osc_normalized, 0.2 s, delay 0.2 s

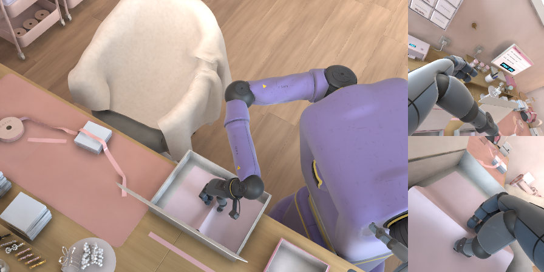R 567 -54 20, 1 0 -100, 72 -70 1, 26, tips 27 9 106, 26 50 106, 7 50 106. L 394 308 472, 66 -72 -22, -66 -70 29, 83, tips 17 11 104, 26 -92 107, 7 -92 107. Camera 831 490 1287, -20 -52 -83, -97 24 8

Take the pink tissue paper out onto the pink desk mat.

[0.000, 0.000, 0.000, 0.000, 0.000, 0.000, 0.73, -0.003, 0.017, 0.000, 0.000, -0.013, -0.008, 0.000, -0.013, -0.008, 0.000, 0.000, 0.000, 0.000, 0.000, 0.000, -1.00, 0.000, 0.000, 0.000, 0.000, 0.000, 0.000, 0.000, 0.000, 0.000]
